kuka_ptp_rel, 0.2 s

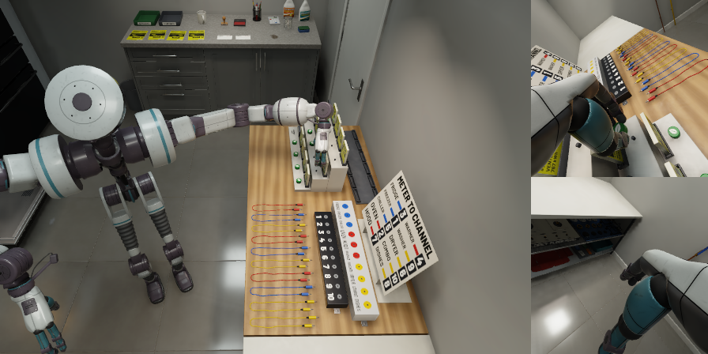R joints -4 115 21 135 64 -52 72, 579 -308 1097, 0 0 -100, 100 0 0, 119, tips 21 -14 152, 30 130 154, 6 130 155. L joints -29 58 77 76 104 -91 -69, 264 899 1027, 5 -2 -100, -89 45 -5, 18, tips 22 -38 153, 30 -75 155, 6 -77 155. Torso joints 484. Base. Camera 1201 93 2194, -60 32 -73, 46 89 1

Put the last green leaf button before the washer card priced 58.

R: PTP_REL {A1 -0.05, A2 0.04, A3 0.02, A4 -0.03, A5 0.01, A6 0.03, A7 0.01}
L: PTP_REL {A1 0.18, A2 0.15, A3 -1.46, A4 -0.48, A5 -0.12, A6 0.16, A7 0.03}
L: GRIP(3.0)
L: SET_thumb({thumb_x -0.5, thumb_y 3.4, thumb_z 0.9})
L: SET_index({index_x -0.6, index_y -1.8, index_z 0.4})
L: SET_middle({middle_x -0.3, middle_y -1.0, middle_z 0.2})
